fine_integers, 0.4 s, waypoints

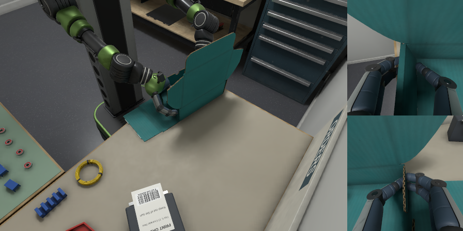R 535 -122 859, 88 1 -48, -1 -100 -3, 0, tips 0 -6 143, 12 8 141, -12 8 141. L 539 104 849, 68 8 -73, -6 -98 -17, 23, tips 0 31 145, 12 -11 146, -12 -8 147. Base. Camera 885 -462 1447, -45 43 -78, 67 74 2
53503,-12166,85858,-26873,324,-15854,0,0,-602,14318,1152,802,14097,-1151,799,14149,53902,10360,84895,-27984,1786,-10889,2327,0,3067,14523,1151,-1148,14624,-1152,-792,14679,0,0,0

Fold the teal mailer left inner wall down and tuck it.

53428,-12223,84806,-26844,247,-15849,68,0,1023,13475,1152,-584,13401,-1152,-512,13524,54002,10303,84750,-27986,1799,-10866,0,0,389,13673,1152,1448,13448,-1151,1722,13335,44,42,-6
